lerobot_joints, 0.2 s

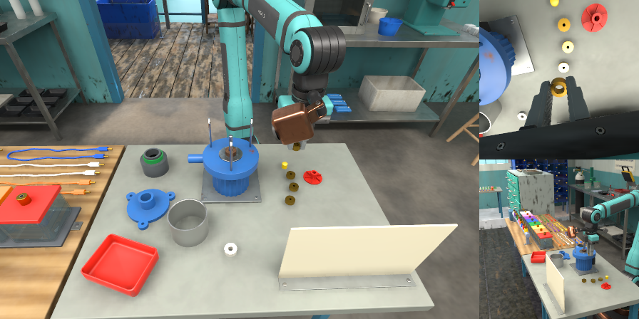R joints -17 -21 118 0 83 16, 424 109 184, 0 -1 -100, -2 100 -1, 19. Camera 927 -59 582, -75 4 -66, 4 100 2
{"j1.pos": -17.0, "j2.pos": -21.1, "j3.pos": 118.2, "j4.pos": -0.5, "j5.pos": 82.9, "j6.pos": 16.2, "grip.pos": 18}

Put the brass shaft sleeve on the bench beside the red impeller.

{"j1.pos": -23.8, "j2.pos": -17.6, "j3.pos": 121.3, "j4.pos": -0.1, "j5.pos": 76.0, "j6.pos": 23.5, "grip.pos": 10}
